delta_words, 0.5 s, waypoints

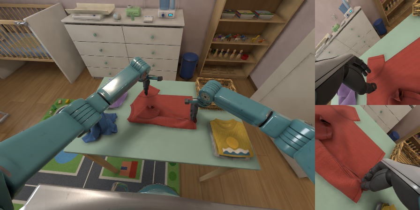R 194 561 349, -4 91 -41, 8 41 91, 0, tips 15 40 125, 22 52 126, 4 49 126. L -65 504 498, -2 99 -14, 5 -14 -99, 34, tips 15 -22 124, 21 -71 125, 4 -71 125. Base. Camera 1374, 0 79 61, 100 0 0

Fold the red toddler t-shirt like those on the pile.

R right 2 up 1 away 14 tipaway 4t501520492i497489495m501492496 L close 1t500500500i500500500m500500500 B500500500
